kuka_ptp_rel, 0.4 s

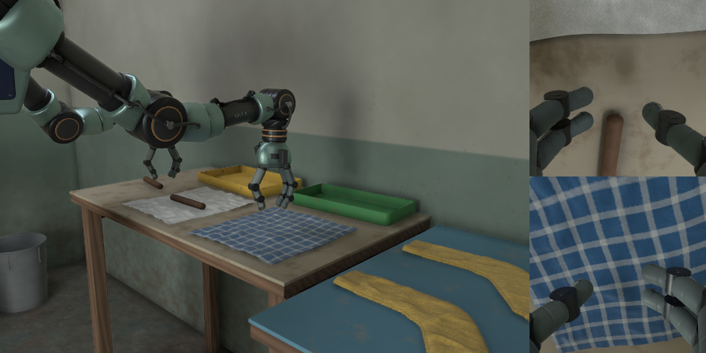R joints 48 -14 48 -9 -100 9, 628 -102 79, -4 0 -100, 100 0 -4, 40, tips 0 -29 145, 12 28 146, -12 28 146. L joints 32 25 69 22 -103 -5, 560 433 61, 0 -1 -100, -100 -6 0, 40, tips 0 29 145, 12 -28 147, -12 -28 146. Torso joints 756. Base. Camera 25 -994 382, 53 82 -22, 84 -55 0

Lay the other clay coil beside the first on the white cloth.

R: PTP_REL {A1 -0.01, A2 0.04, A3 0.01, A4 0.05, A5 0.00, A6 -0.03}
R: GRIP(40.0)
L: PTP_REL {A1 5.97, A2 6.28, A3 -14.57, A4 2.33, A5 6.31, A6 -11.50}
L: GRIP(40.7)
